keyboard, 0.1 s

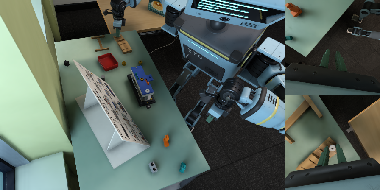R -87 845 1095, -1 100 -1, 6 1 100, 23. L 374 745 426, 0 100 0, 64 0 77, 19. Base. Camera 874, 7 81 58, 100 -9 0

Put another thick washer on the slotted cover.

R> x13
